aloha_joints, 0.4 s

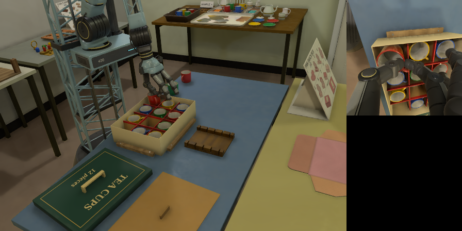R joints -9 23 -9 140 43 9 -52, 516 18 116, 18 4 -98, 97 18 18, 0, tips 0 -11 175, 30 95 176, 0 8 177, -30 95 176. Torso joints 494. Base. Camera 1525 -777 767, -64 56 -52, 69 72 -8
[-0.163, 0.404, -0.164, 2.452, 0.759, 0.152, -0.913, 0.00, 0.000, -0.011, 0.175, 0.030, 0.095, 0.176, 0.000, 0.008, 0.177, -0.030, 0.095, 0.176, 0.494, 0.000, 0.000, 0.000]

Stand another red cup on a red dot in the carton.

[0.022, 0.487, 0.037, 2.451, 0.814, 0.036, -0.995, 0.00, 0.000, 0.001, 0.169, 0.030, 0.094, 0.176, 0.000, -0.011, 0.168, -0.030, 0.095, 0.176, 0.494, 0.000, 0.000, 0.000]
